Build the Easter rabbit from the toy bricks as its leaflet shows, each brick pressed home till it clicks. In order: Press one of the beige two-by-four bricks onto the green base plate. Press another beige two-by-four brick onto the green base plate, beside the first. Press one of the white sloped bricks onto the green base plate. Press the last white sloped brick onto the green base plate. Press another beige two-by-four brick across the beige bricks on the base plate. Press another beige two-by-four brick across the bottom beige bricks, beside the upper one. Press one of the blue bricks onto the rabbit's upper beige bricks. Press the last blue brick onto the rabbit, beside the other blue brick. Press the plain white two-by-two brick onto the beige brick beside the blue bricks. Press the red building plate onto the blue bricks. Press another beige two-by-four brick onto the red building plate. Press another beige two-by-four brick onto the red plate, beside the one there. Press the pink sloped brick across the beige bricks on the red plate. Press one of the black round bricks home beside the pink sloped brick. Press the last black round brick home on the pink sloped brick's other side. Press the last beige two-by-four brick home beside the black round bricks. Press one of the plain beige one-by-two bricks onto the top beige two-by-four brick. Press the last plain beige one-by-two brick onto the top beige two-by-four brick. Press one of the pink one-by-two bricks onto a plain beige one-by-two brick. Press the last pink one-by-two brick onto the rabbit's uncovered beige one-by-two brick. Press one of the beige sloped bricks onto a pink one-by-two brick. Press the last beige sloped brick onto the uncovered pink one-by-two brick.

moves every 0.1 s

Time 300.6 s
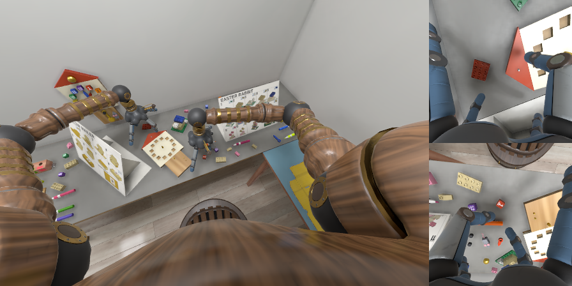C561 R482689344500600501405500530039t500470678i646500658m500529679r354500658e586617348 L384696387500600500594500466129t500579679i646500658m500431679r354500658e353590293

R503499490 L497501506500517500500t500492500m500512500e507499510
L496501506500518500500t500492500m500512500
L497500506501518500500t500490500m500512500
L497500505501518501500t500489500m500512500
L497501505500518501500t500488499m500512495
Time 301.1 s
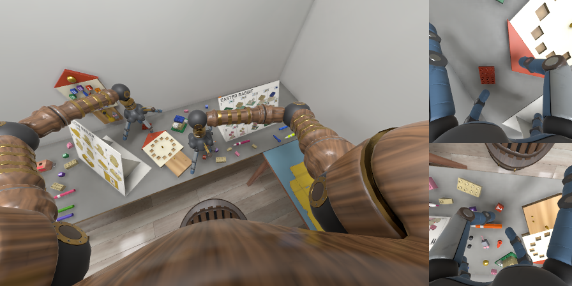C561 R483689341500600500405500530039t500470678i646500658m500529679r354500658e587617348 L382697390500600500576500435096t500565679i646500658m500449679r354500658e355589296

L497501505500518500500t500488499m500513490e507500508
L497501506500518500500t500488500m500508492
L497500506500518501500t500489500m500505493
L498501505500518500500t500489494m500504494
L497501505500517500500t500488489
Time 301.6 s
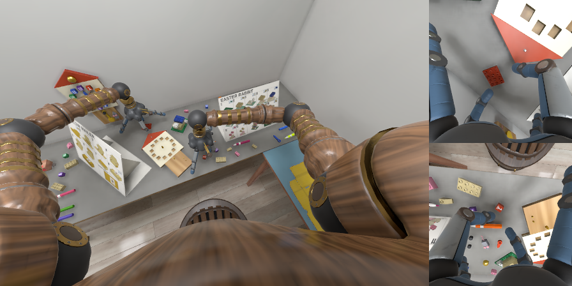C561 R483689341500600500405500530039t500470678i646500658m500529679r354500658e587617347 L380699394500600500548500413063t500546677i646500658m500463667r354500658e357590299

L497502505500517500500t500492492e508502508
L498502505501518500500t500495494e507501508
L497503506501518501500t500497498m500501500
L496505507500516501500t500501502i499500501r502500501
L498509506500511500500t500501500i500500499m499500500r500500499
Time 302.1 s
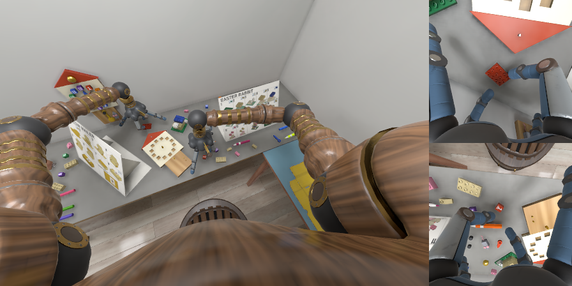C561 R483689342500600500405500530039t500470678i646500658m500529679r354500658e587617348 L377701398500600500516500401051t500536668i646500658m500465665r355500658e360591302

L500512502t500500499i500501500m500501500r500500499
L501509500t500498497i502500498m500499500r498500499
Lr499500500
hold
Lr501500500
